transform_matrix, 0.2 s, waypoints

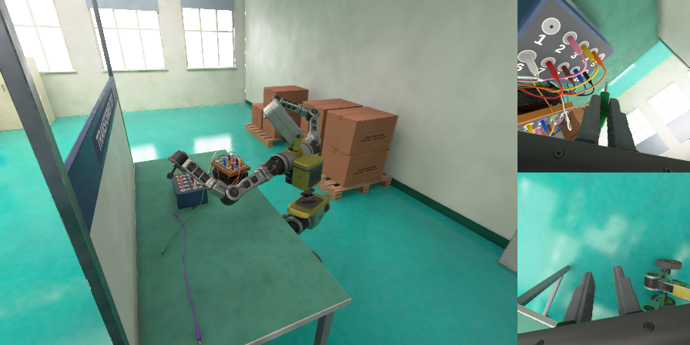R 450 -338 262, 6 -20 -98, -97 -26 0, 24. L 370 578 254, 74 -37 -56, 67 32 67, 10. Base. Camera -777 1205 858, 60 -66 -46, -73 -68 2
right matrix: 0.254 -0.966 0.058 0.450 -0.945 -0.260 -0.199 -0.338 0.207 -0.004 -0.978 0.262; gripper: 0.024
left matrix: 0.069 0.671 0.738 0.370 0.873 0.318 -0.371 0.578 -0.484 0.669 -0.564 0.254; gripper: 0.010
base: 0.000 0.000 0.000

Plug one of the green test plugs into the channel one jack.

right matrix: 0.254 -0.966 0.058 0.450 -0.945 -0.260 -0.199 -0.337 0.207 -0.004 -0.978 0.262
left matrix: 0.006 0.775 0.632 0.369 0.818 0.360 -0.449 0.578 -0.576 0.520 -0.631 0.239; gripper: 0.000
